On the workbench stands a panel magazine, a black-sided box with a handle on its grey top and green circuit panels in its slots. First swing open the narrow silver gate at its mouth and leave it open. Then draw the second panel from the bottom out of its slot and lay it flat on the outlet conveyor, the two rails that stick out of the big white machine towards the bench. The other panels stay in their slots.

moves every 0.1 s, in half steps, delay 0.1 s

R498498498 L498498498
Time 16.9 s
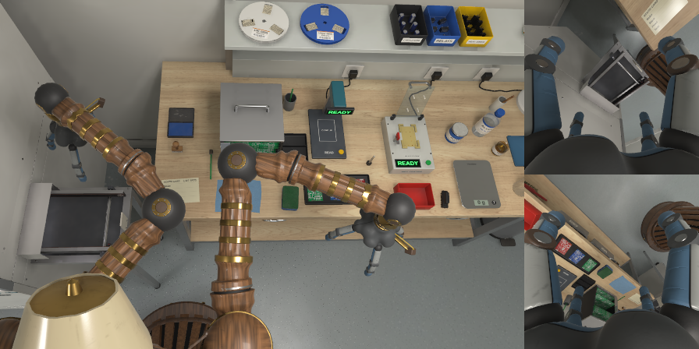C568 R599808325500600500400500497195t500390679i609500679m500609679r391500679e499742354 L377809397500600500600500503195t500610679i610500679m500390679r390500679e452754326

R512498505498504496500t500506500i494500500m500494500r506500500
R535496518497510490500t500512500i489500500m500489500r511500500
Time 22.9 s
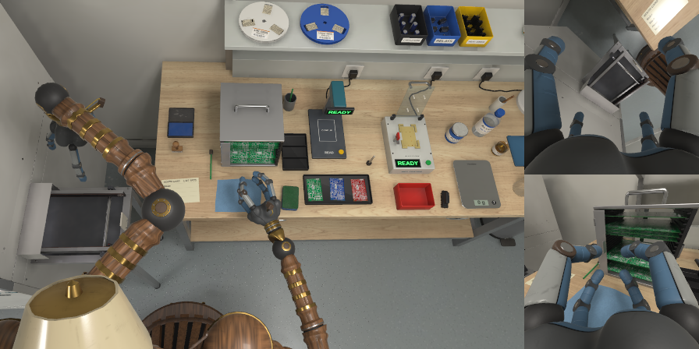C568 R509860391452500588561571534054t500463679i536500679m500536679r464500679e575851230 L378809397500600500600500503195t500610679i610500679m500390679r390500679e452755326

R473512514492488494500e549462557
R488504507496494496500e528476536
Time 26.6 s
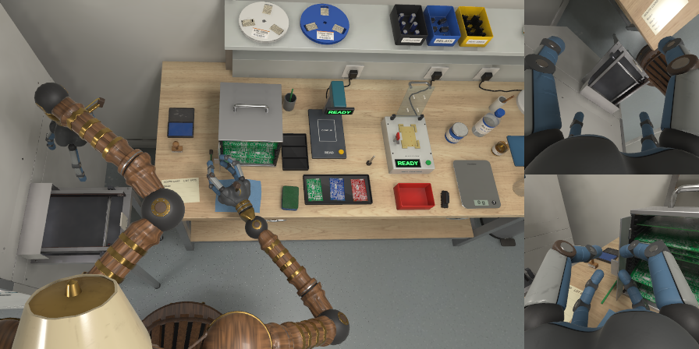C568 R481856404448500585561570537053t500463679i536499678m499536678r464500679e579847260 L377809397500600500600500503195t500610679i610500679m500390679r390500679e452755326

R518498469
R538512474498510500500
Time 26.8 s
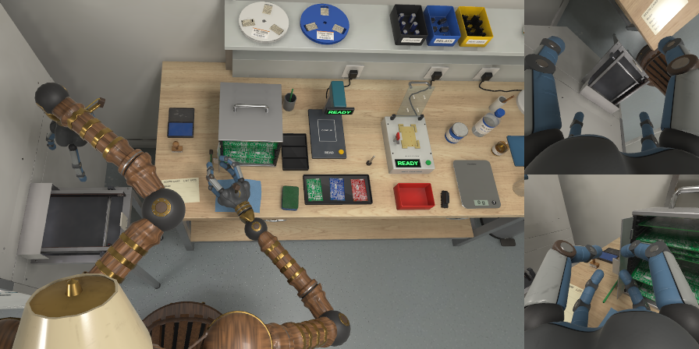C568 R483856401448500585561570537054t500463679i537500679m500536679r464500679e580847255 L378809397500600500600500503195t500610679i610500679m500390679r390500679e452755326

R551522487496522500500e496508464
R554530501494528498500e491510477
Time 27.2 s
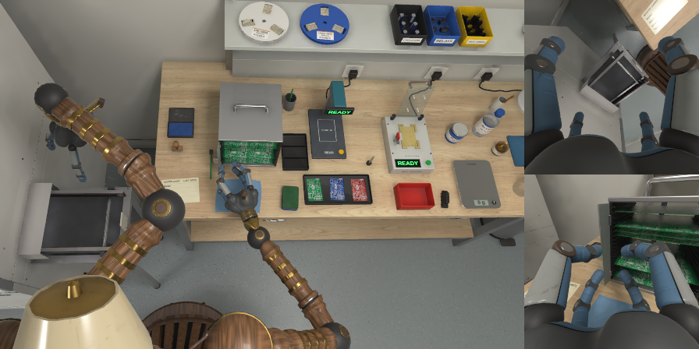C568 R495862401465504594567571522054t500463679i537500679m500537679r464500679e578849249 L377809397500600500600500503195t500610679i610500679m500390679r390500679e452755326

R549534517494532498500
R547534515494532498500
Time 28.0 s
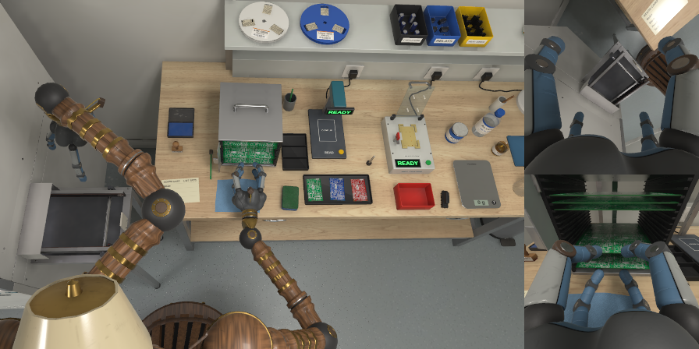C568 R511873407497510599571570495054t500463679i537500679m500537679r464500679e570855250 L377809397500600500600500503195t500610679i610500679m500390679r390500679e452755326

hold
R498498498
hold
R496498502t500503500i497500500m500497500r502500500
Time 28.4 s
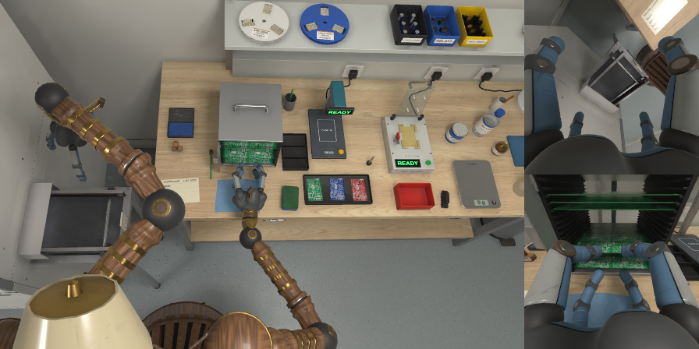C568 R511873407497510599571570495054t500463679i537500679m500537679r464500679e570855250 L378809397500600500600500503195t500610679i610500679m500390679r390500679e452755326

R493500518t500505500i495500500m500495500r505500500
R492502536500502500500t500505500i495500500e486508539
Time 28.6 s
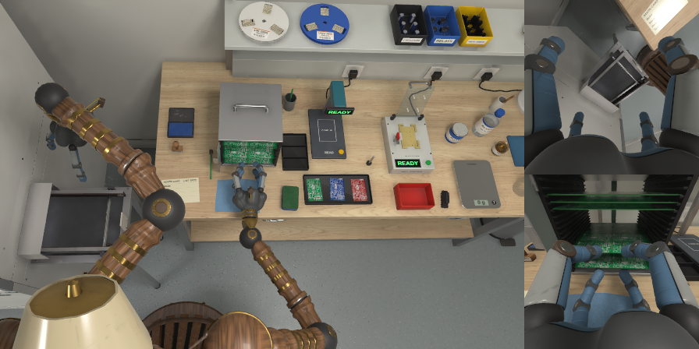C568 R511873408497510599571570495051t500465679i536500679m500535679r465500679e569856251 L378809397500600500600500503195t500610679i610500679m500390679r390500679e452755326

R491504548t500505500i494500500m500495500r505500500e481508551
R491504552500502500500t500505500i494500500m500495500r505500500e477508553
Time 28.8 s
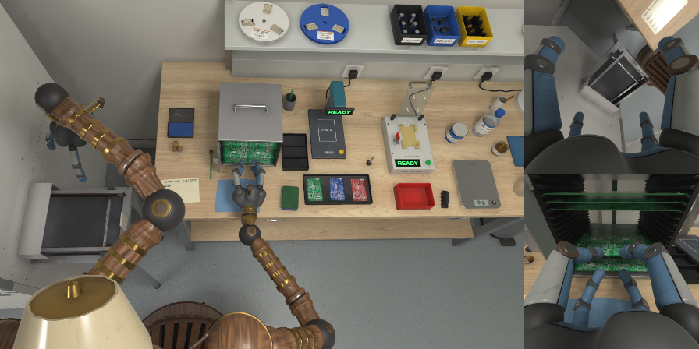C568 R510874413498511599571570494045t500468679i532500679m500532679r468500679e568857257 L377809397500600500600500503195t500610679i610500679m500390679r390500679e452755326

R493500552t500505500i494500500m500495500r505500500e479506551
R497498552t500505500i494500500m500495500r505500500e481504551
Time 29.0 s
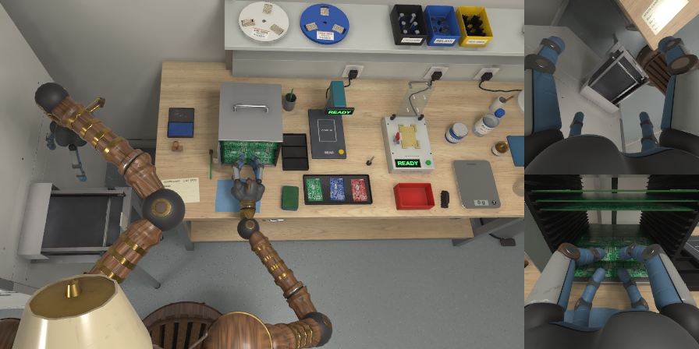C568 R510875419498511599571570494038t500471679i529500679m500529679r471500679e565858262 L378809397500600500600500503195t500610679i610500679m500390679r390500679e452755326

R497498548t500505500i494500500m500495500r505500500e485500547
R498498538t500505500i494500500m500494500r505500500e487498541
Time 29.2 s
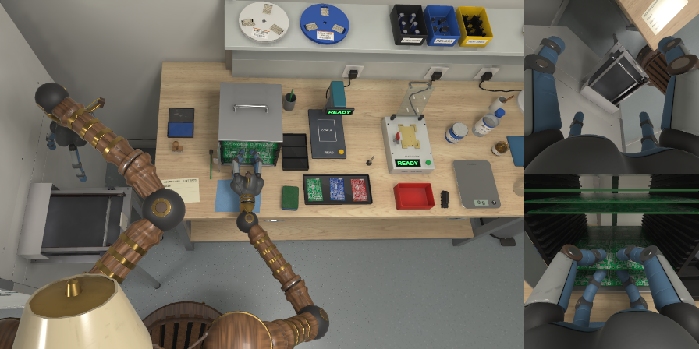C568 R510875425498511599571571494032t500475679i525500679m500527679r474500679e564858267 L377809397500600500600500503195t500610679i610500679m500390679r390500679e452755326

R499498520t500505500i494500500m500494500r505500500e492498526
Rt500505500i494500500m500494500r506500500e497500512
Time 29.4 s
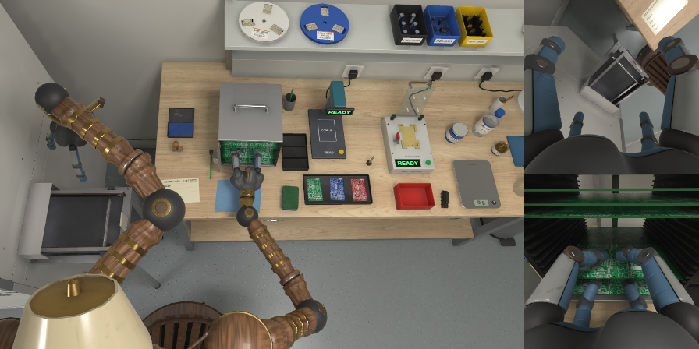C568 R509875429498511599571571494026t500478679i522500679m500523679r476500679e563857269 L378809397500600500600500503195t500610679i610500679m500390679r390500679e452755326

R500496498t500505500i494500500m500494500r506500500
Rt500505500i493500500m500494500r506500500
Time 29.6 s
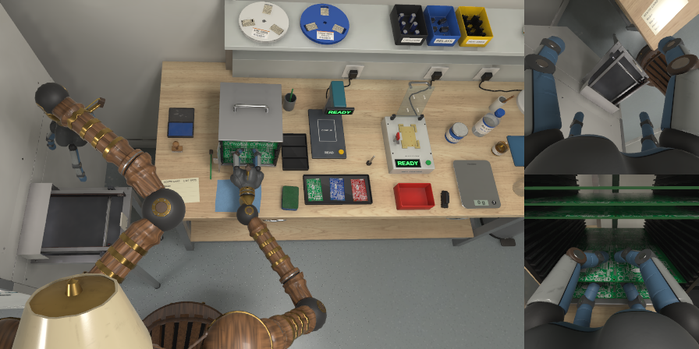C568 R509875429498511599571571494019t500481679i519500680m500520679r480500679e563857269 L377809397500600500600500503195t500610679i610500679m500390679r390500679e452755326

Rt500505500i493500499m500494499r506500499
Rt500505500i495500499m500493499r506500499
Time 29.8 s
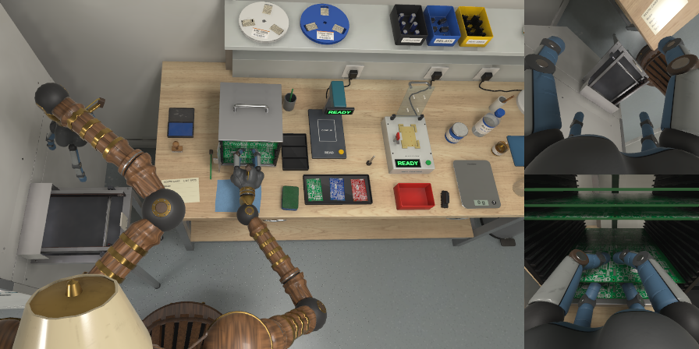C568 R510875429498511599571570494013t500484679i515500680m500516680r483500679e563857269 L378809397500600500600500503195t500610679i610500679m500390679r390500679e452755326

Rt500501500i499500499m500494500r506500500
Rm500495500r505500500
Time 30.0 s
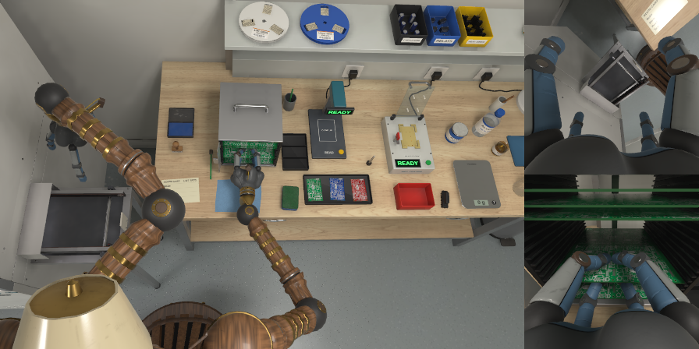C568 R509875429498510599571570494007t500486680i514499680m500513679r486500679e563857269 L377809397500600500600500503195t500610679i610500679m500390679r390500679e452755326

Rm500499499r506500500
R498498498t500508496i488501494m500489494r510500494
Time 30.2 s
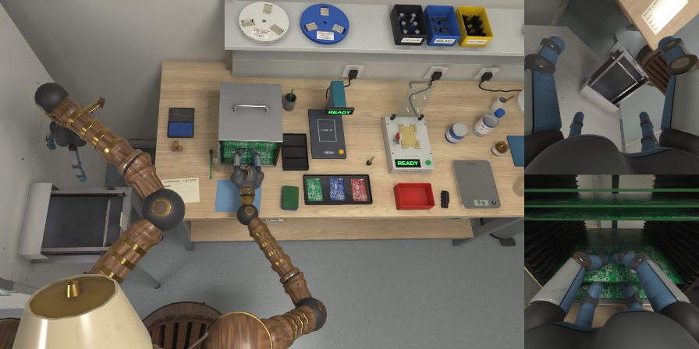C568 R509875429498511599571570494007t500485680i515499680m500512680r488500680e563857269 L377809397500600500600500503195t500610679i610500679m500390679r390500679e452755326

Rt500520488i471501482m500473481r526500481
Rt500530479i459501468m500460467r539500466
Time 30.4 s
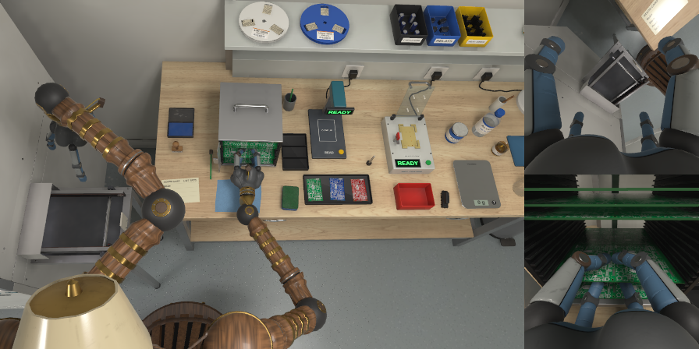C568 R509875429498510599571570494005t500487679i512499679m500511679r489500680e563857269 L377809397500600500600500503195t500610679i610500679m500390679r390500679e452755326

Rt500529479i460502467m500459465r540500465
Rt500529479i460502467m500458464r541500464e486510497
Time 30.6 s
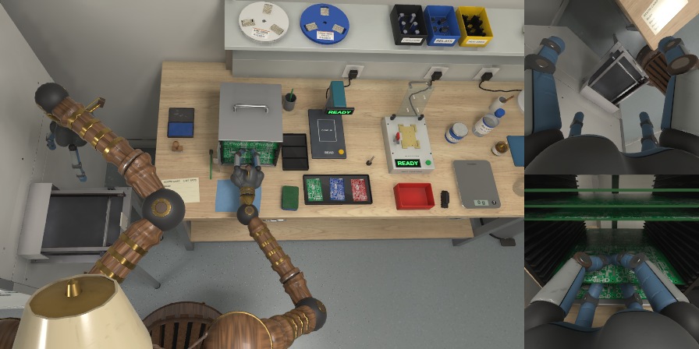C568 R509875429498510599571570494001t500489678i510499678m500510678r490500678e563857269 L377809397500600500600500503195t500610679i610500679m500390679r390500679e452755326

Re475518490
Rm500459464r540500465e473520490
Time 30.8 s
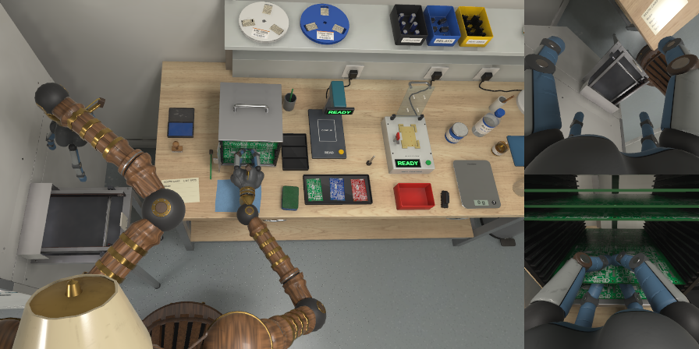C568 R510875429498510599571570494001t500489678i510499678m500509678r490500678e561859268 L378809397500600500600500503195t500610679i610500679m500390679r390500679e452755326

Re473520490
R497498478
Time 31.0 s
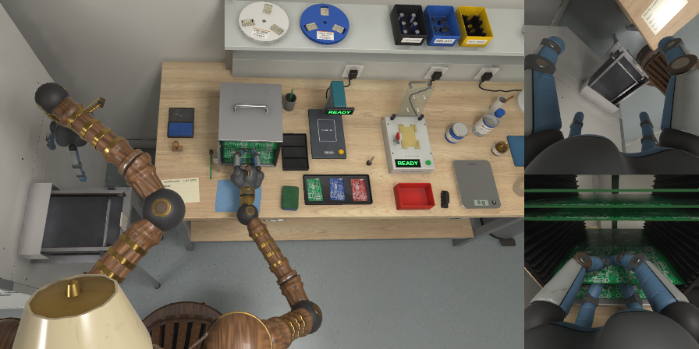C568 R510875429498510599571570494001t500489678i510499678m500509678r490500678e558862266 L377809397500600500600500503195t500610679i610500679m500390679r390500679e452755326

R499498448
R501498422
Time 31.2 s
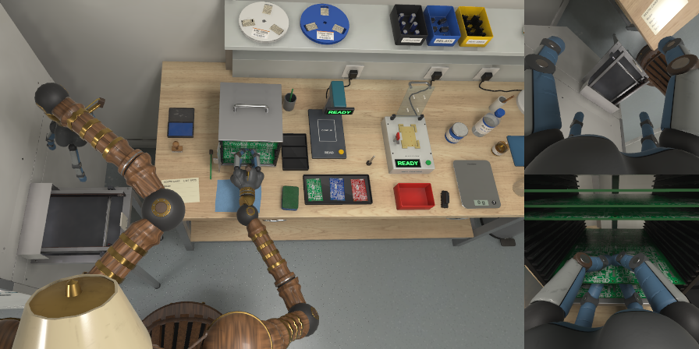C568 R509875426498510599571570494001t500489678i510499678m500509678r490500678e558863261 L377809397500600500600500503195t500610679i610500679m500390679r390500679e452755326

R500498404
R498498394e519494415
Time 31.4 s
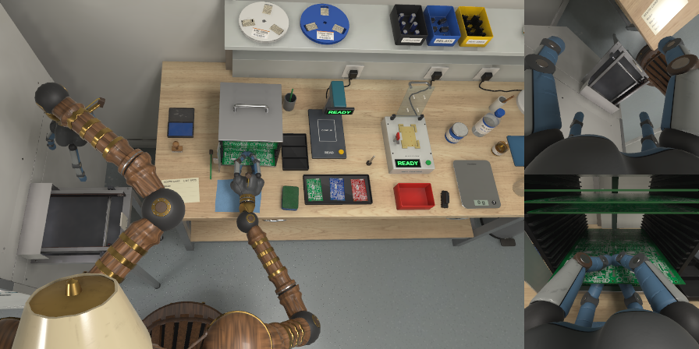C568 R510875417498510599571570494001t500489678i510499678m500509678r490500678e560863251 L378809397500600500600500503195t500610679i610500679m500390679r390500679e452755326

R499498392e523486415
R499500392e525480415
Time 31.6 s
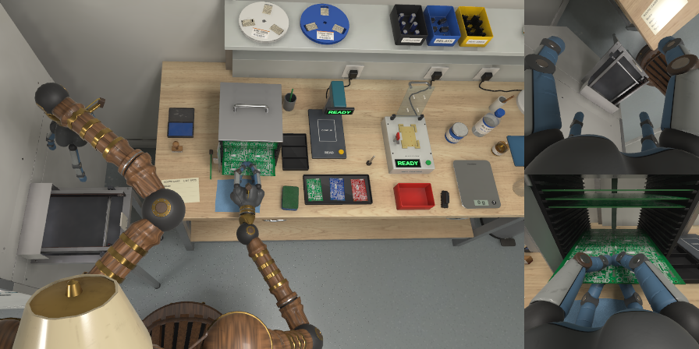C568 R510875405498510599571571494001t500489678i510499678m500510678r490500678e562861241 L378809397500600500600500503195t500610679i610500679m500390679r390500679e452755326

R499500392e525476415
R499498392t499528479i461503467m499458463e521472415
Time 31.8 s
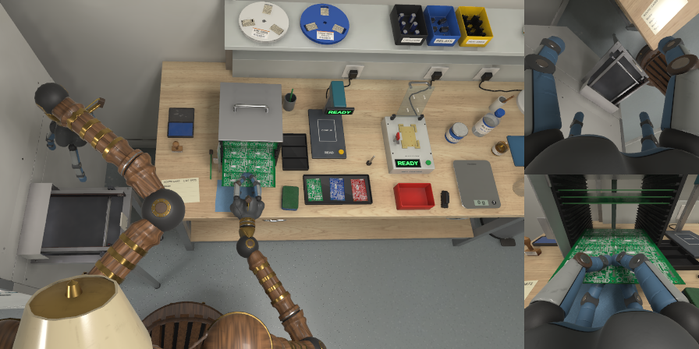C568 R510875393498510599571570494001t500489678i510499678m500510678r490500678e565859231 L377809397500600500600500503195t500610679i610500679m500390679r390500679e452755326

R501498392e519466413
R502498398504500500500e505470412
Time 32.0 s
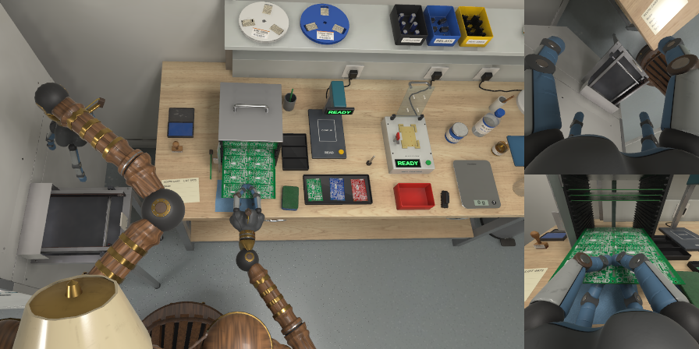C568 R510875381499510599571570494001t500489678i510499678m500510678r490500678e567855221 L377809397500600500600500503195t500610679i610500679m500390679r390500679e452755326

R502498408510500499500e489480413
R505498424516502499500e479486423
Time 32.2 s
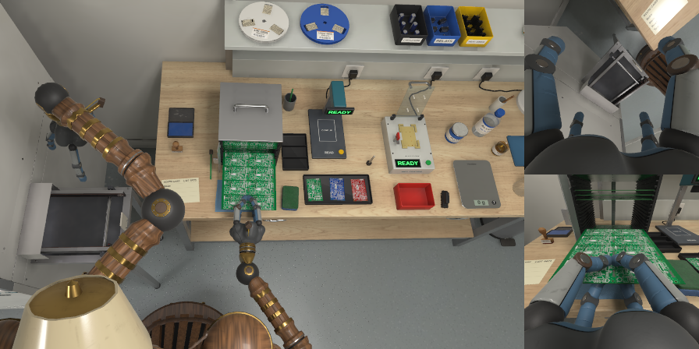C568 R511875371499508600571571495001t500489678i510499678m500510678r490500678e566853211 L378809397500600500600500503195t500610679i610500679m500390679r390500679e452755326

R510500440522500501500e479488443
R511500451524500501500
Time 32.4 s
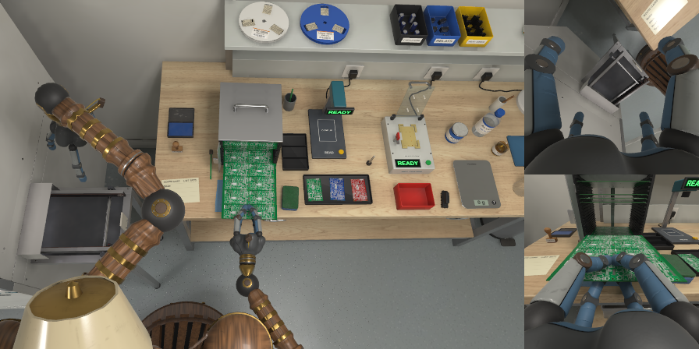C568 R512874363500502600571571499001t500489678i510499678m500509678r490500678e564851204 L377809397500600500600500503195t500610679i610500679m500390679r390500679e452755326

R500498440522498501500
R481494417520492501500t499528480i461504468r540500466e539460482
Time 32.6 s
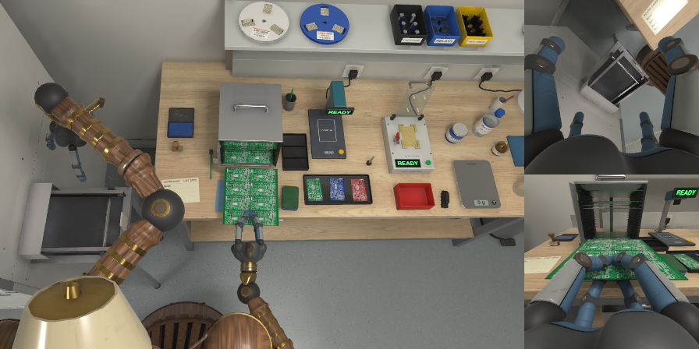C568 R513874358500493600570571505001t500489678i510499678m500509678r490500678e565849200 L377809397500600500600500503195t500610679i610500679m500390679r390500679e452755326

R457490409514488499500t499528480e543458489
R435486420510486499500t499528480e530470496
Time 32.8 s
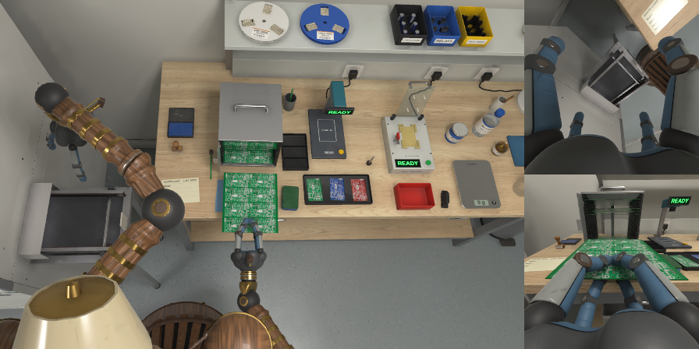C568 R510874348496488599570571512001t500489678i510499678m500509678r490500678e569843198 L378809397500600500600500503195t500610679i610500679m500390679r390500679e452755326

R416486435506484498500t499528479e518486505
R405486446504480496500t498528479e513494513
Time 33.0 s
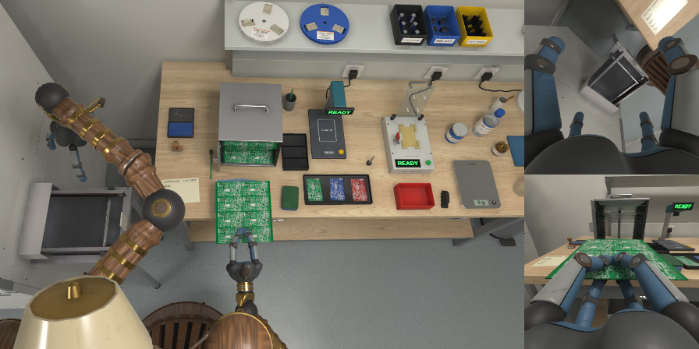C568 R502872340491485598569570517001t500489678i510499678m500509678r490500678e571842198 L378809397500600500600500503195t500610679i610500679m500390679r390500679e452755326

R403486454502478496500t498528479m499458462e511500519
R400484462502476498500t498528479e509506525
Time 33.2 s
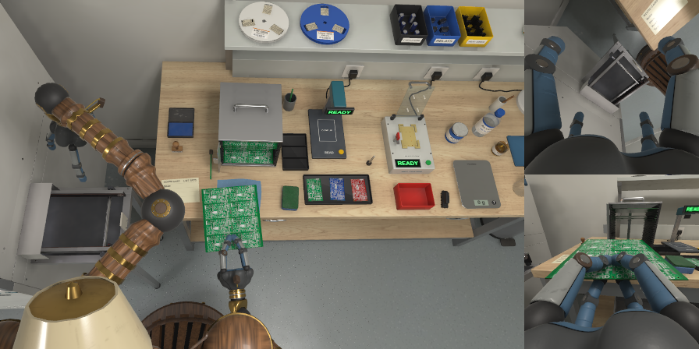C568 R491871334483485597569569523001t500489678i510499678m500509678r490500678e572841199 L377809397500600500600500503195t500610679i610500679m500390679r390500679e452755326

R398484468502476498500t498528479e506514530
R396484472500474496500t498528479e504518536
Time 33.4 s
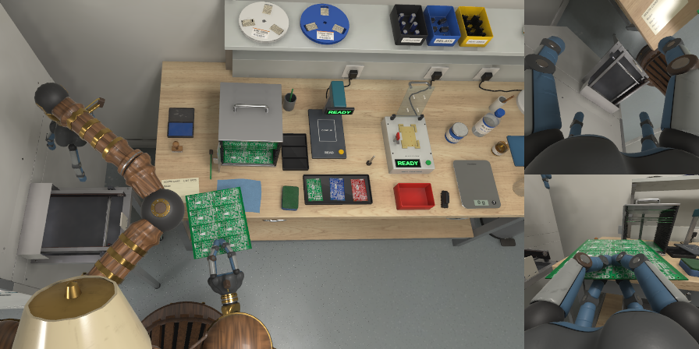C568 R480870330475485596567569528001t500489678i510499678m500509678r490500678e572843202 L377809397500600500600500503195t500610679i610500679m500390679r390500679e452755326

R395484480500472496500t498528479i461505468e500522538
R393484483500472496500t498528479e495524542
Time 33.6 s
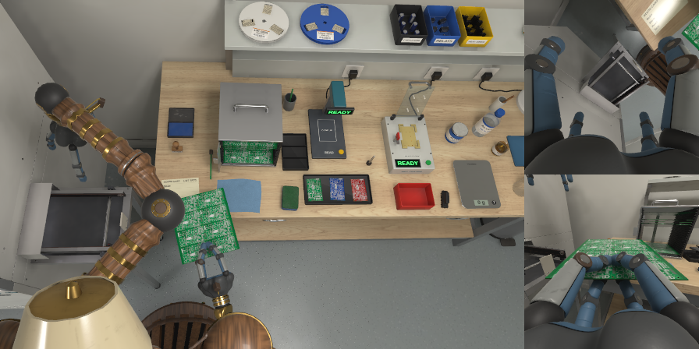C568 R469868328466486593565568534001t500489678i510499678m500509678r490500678e572845205 L378809397500600500600500503195t500610679i610500679m500390679r390500679e452755326

R392484489498470496500t498528479
R392484495498468498500t498528479m499457462
